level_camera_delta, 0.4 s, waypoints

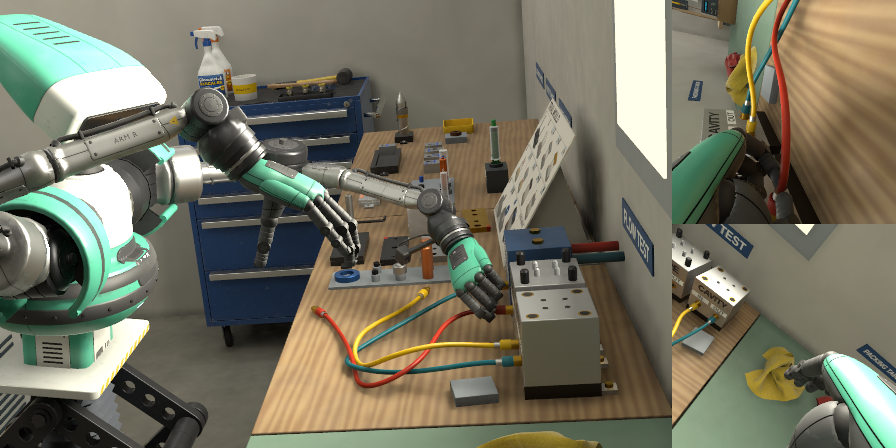R -80 393 1210, 0 100 0, 99 0 -11, 96, tips 15 -12 123, 21 106 124, 4 106 125, -13 107 122, -28 104 102. L 205 647 1560, 59 80 -14, 24 0 97, 0, tips 19 -37 103, 19 -55 105, 7 -45 63, -10 -43 55, -22 -42 50. Base. Camera 1537, -3 28 96, 99 10 0

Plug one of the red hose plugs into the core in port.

R504501500500500500500 L497498498500498501500t501483492i503517491m500500500r500500500l501501501 B501500500
